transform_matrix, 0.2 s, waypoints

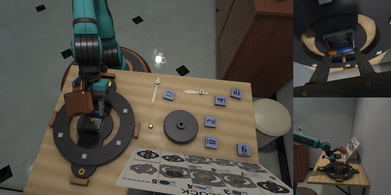R -94 -432 66, -27 -47 -84, 86 -52 1, 49. Base. Camera -25 -801 741, 16 44 -88, 92 -40 -3
matrix: 0.436 0.857 -0.275 -0.094 0.719 -0.515 -0.466 -0.432 -0.541 0.006 -0.841 0.066; gripper: 0.049
base: 0.000 0.000 0.000

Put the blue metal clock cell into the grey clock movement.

matrix: 0.429 0.866 -0.258 -0.094 0.718 -0.500 -0.484 -0.430 -0.548 0.023 -0.836 0.054; gripper: 0.039
base: 0.000 0.000 0.001
